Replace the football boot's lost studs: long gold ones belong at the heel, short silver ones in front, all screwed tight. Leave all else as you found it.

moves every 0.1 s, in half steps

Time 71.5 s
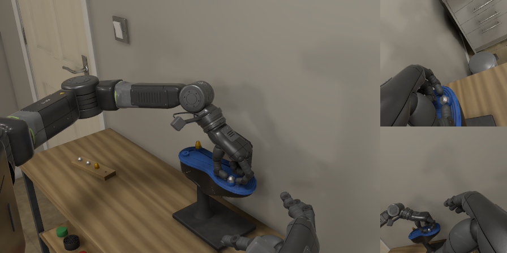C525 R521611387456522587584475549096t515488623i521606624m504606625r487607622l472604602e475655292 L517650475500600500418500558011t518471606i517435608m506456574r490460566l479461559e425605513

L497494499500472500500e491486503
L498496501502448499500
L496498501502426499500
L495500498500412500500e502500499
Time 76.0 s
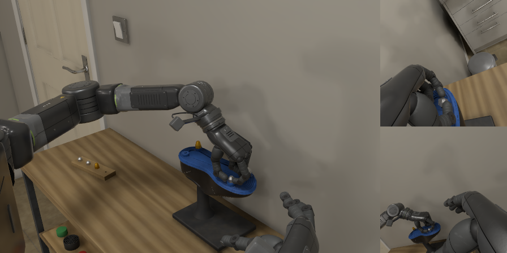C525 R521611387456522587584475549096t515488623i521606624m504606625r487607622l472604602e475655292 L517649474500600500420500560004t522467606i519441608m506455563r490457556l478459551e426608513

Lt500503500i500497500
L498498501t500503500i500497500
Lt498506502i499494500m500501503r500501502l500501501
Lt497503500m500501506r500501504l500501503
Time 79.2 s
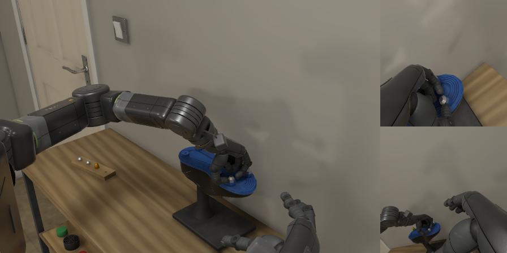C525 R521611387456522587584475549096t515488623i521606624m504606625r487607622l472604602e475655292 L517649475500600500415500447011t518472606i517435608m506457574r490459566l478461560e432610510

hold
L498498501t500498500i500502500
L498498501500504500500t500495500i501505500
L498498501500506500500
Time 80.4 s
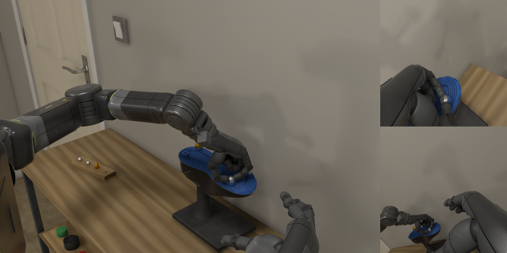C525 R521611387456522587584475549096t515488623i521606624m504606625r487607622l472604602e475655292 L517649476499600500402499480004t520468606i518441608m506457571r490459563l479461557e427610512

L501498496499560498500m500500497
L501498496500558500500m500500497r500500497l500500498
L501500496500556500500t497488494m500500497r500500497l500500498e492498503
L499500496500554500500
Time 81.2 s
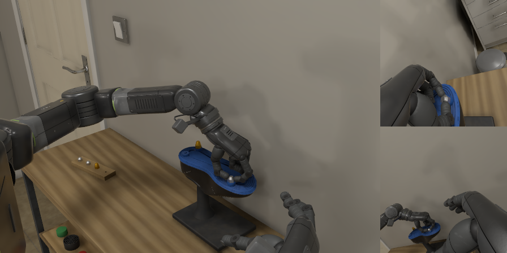C525 R521611387456522587584475549096t515488623i521606624m504606625r487607622l472604602e475655292 L517649475500600500413500549003t519467606i518441608m506456564r491459557l479460552e424611513

L496500495500532500500
L499500496500522500500
Lr500499499l500499499
L497500497
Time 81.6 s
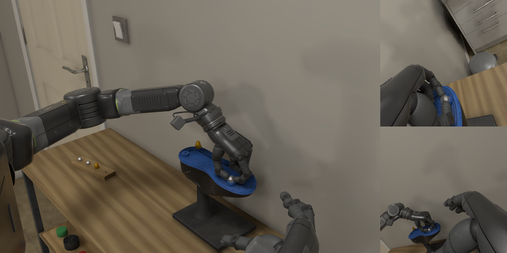C525 R521611387456522587584475549096t515488623i521606624m504606625r487607622l472604602e475655292 L517649475500600500419500559004t520467606i518441608m506455563r490457556l478458551e426612513

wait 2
Lt498494497i501507496
Lt500499500i500501500
Lt500501500i500499500
Lt500502500i500498500
Lt500503500i500498500
Lt500504501i499497500
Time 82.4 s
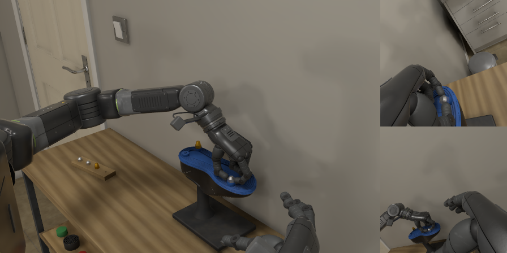C525 R521611387456522587584475549096t515488623i521606624m504606625r487607622l472604602e475655292 L517650475500600500419500559008t520469606i518439609m506455563r490457556l478458551e426612513

Lt500504500i499496500
Lt499501500i499496499m500501504r500501502l500501501
Li500498499m500500506r500502506l501502505
Lt498499500m500500506r500500505l500501504
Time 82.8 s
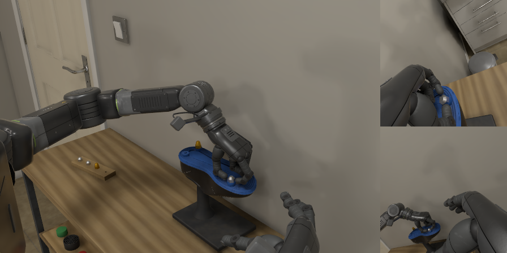C525 R521611387456522587584475549096t515488623i521606624m504606625r487607622l472604602e475655292 L517650475500600500419500559011t519471606i517435608m506456567r490459560l478460554e426612513

Lm500500506r500501503l501502504
Lt499500500m500501505r500500502l501502503
Lm500501504r500500502l501501503
Lr500499503
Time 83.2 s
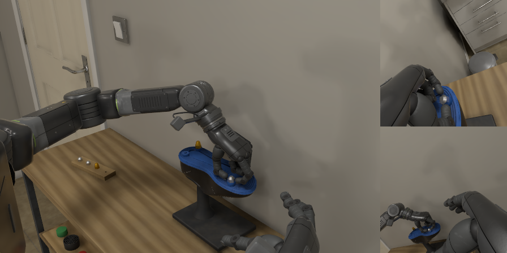C525 R521611387456522587584475549096t515488623i521606624m504606625r487607622l472604602e475655292 L517650475500600500419500559011t518471606i518435608m506457573r490459563l479461558e426612513

Lr500500502
Lt500497500i500503500m500499501r500501503l500500502
L499496498t500495500i501505500
L499496498500502500500
Li501505500
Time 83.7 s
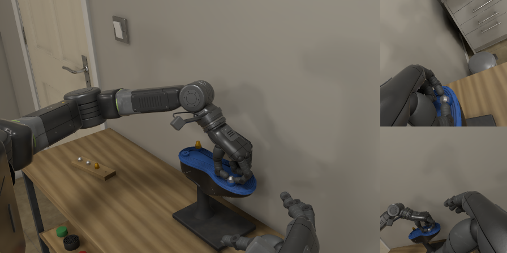C525 R521611387456522587584475549096t515488623i521606624m504606625r487607622l472604602e475655292 L517649475500600500420500559006t518468607i518439608m506456574r490460566l479461560e426612512

L499496498500502500500t500503500i500505500
L499498498500504500500t500502499i500501499
L497498499500506500500t500496497i500504497m500500498r500500499l500500499
L497498499500508500500t501491496i502508495m500500497r500500497l501500497
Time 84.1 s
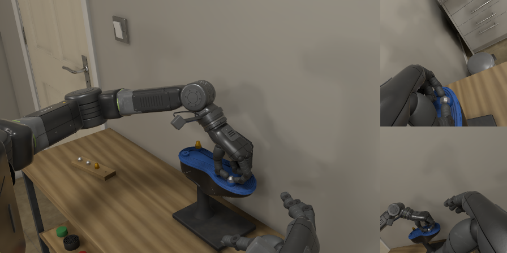C525 R521611387456522587584475549096t515488623i521606624m504606625r487607622l472604602e475655292 L517649475499600500421500562006t518469606i518441607m506456574r490460566l479461560e427612512

L497496499500512500500t501488495i502510494m500500497
L499498498500518500500m500500497r500500497
L499498496500524500500t500488494i502513493m500500497r500500497l501500497
L499498496500528500500m500500497
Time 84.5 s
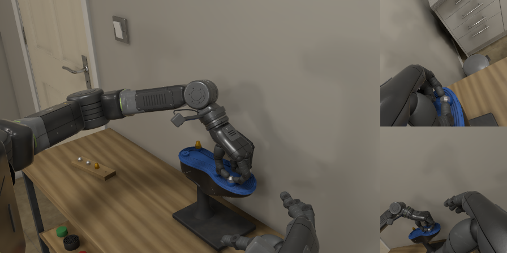C525 R521611387456522587584475549096t515488623i521606624m504606625r487607622l472604602e475655292 L517649475500600500429500570004t519468606i518440608m507456570r490460562l479461556e428613511

L499498496500530500500m500500497r500500497e518498491
L497498497500530500500m500500497r500500497l500500498
L496498495500530500500
L497500497500524500500m500500497r500499497l500499498
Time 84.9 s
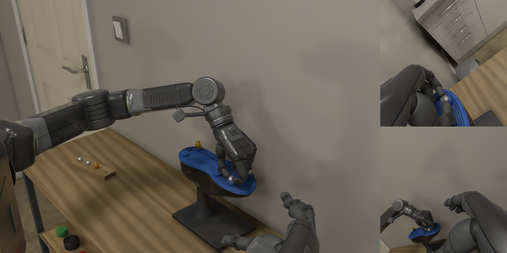C525 R521612387456522587584475549096t515488623i521606624m504606625r487607622l472604602e475655292 L518649475499600500444500583005t520468607i518440608m507456566r491460559l479461553e432613510

L497498499500492500500
hold
Lm500499498r499499499l500499499
hold
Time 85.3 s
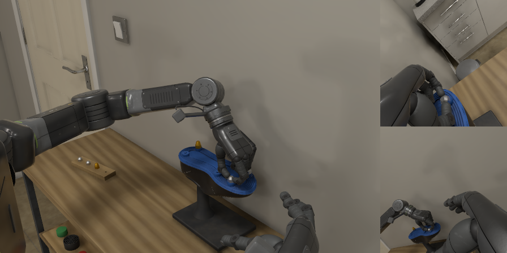C525 R521611387456522587584475549096t515488623i521606624m504606625r487607622l472604602e475655292 L518649475499600500441500581005t520468607i518440608m507455563r490459557l479460552e431613510

hold
L497496499t499493497i502508496
L497494499t500499499i501502499m500500501
L497492499t500501500i500499500
L497490499t500502500i500498500
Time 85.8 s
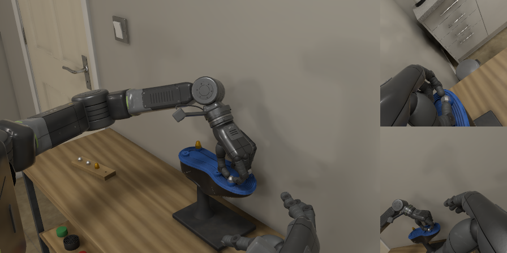C525 R521611387456522587584475549096t515488623i521606624m504606625r487607622l472604602e475655292 L518649475499600500441500581006t520468607i518439608m507455564r490458557l479459552e431613510

L497486499t500503501i499497500
L499484498t499504500i499495500m500501501r500501501l500501501
L499478498t498506501i499493499m500501505r500500502l500501504
L496472501t498504500m500500506r500501506l500501503
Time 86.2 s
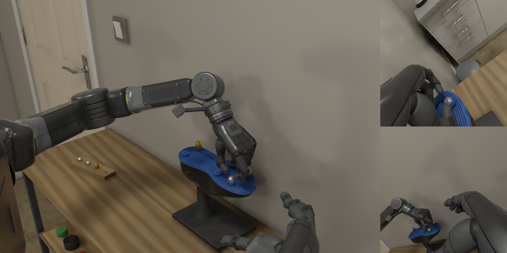C525 R521611387456522587584475549096t515488623i521606624m504606625r487607622l472604602e475655292 L518645475499600500441500581014t519474607i517433608m507456567r490459558l478460554e432612510

L479466518501498497500t498502499m500500506l501501506
L457462539503496497500t499500499m500500505r500500503
L434464558505488490500m500501504r500500502
L421470569505480483500r500500502
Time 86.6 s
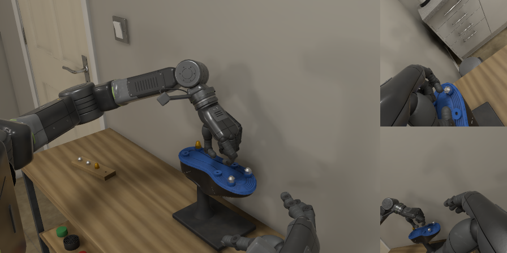C525 R521611387456522587584475549096t515488623i521606624m504606625r487607622l472604602e475655292 L509639483504600502437501578016t517475606i517431608m507456573r490459563l479461558e423610514

L412480576508468476500m500500502r500500502l500500501
L411488577511458473500r500500502
L412496574513452470500
L414500573514450467500
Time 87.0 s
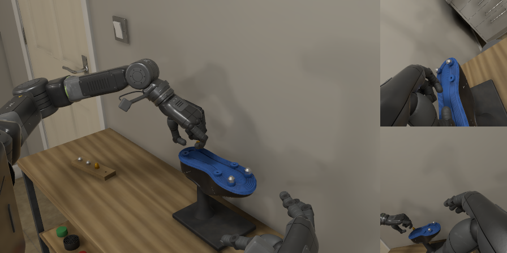C525 R521611387456522587584475549096t515488623i521606624m504606625r487607622l472604602e475655292 L492637500521597514418510556016t517475606i517431608m507456574r490460565l479461559e392607519

L413506571514450467500r500500501
L415510571512450468500e351464464
L415514571510450473500e371468455
L417516572506450476500e391476452
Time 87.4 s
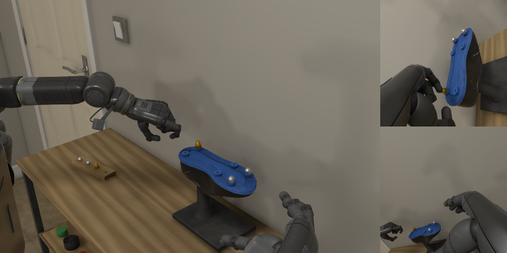C525 R521611387456522587584475549096t515488623i521606624m504606625r487607622l472604602e475655292 L475639515533589531407525526016t517475606i517431608m507456574r490460566l479461559e362600513

L419522571503452484500e411484453
L422522573498452488500
L424526574494450489500
L424528574494450489500
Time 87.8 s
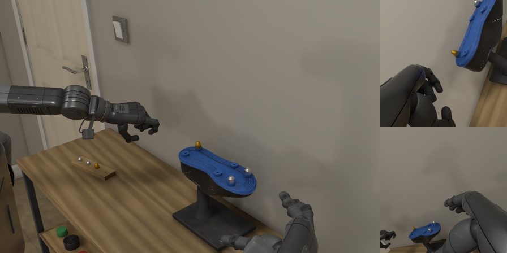C525 R521611387456522587584475549096t515488623i521606624m504606625r487607622l472604602e475655292 L458644530529587540406534493016t517475606i517431608m507456574r490460566l479461559e346599504

L424532574494450489500e454536466
L424534574494450489500e456544467
L426536573494450489500e468550471
L426540573492450490500e473548473
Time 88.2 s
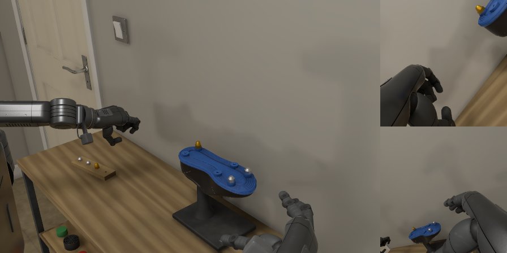C525 R520611387456522587584475549096t515488623i521606624m504606625r487607622l472604602e475655292 L443651545521587545417540461016t517475606i517431608m507456574r490460566l479461559e337607497

L428542572488452491500e482542479
L429544574481450494500
L431546574473450497500
L431548574467450497500
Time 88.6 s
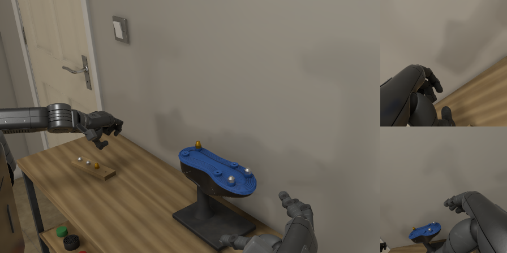C525 R520611387456522587584475549096t515488623i521606624m504606625r487607622l472604602e475655292 L428661560511592537438535430016t517475606i517431608m507456574r490460566l479461559e335612495

L433552573465450498500
L434554570466450499500e526502525
L436558570465450502500
L437560567467454501500
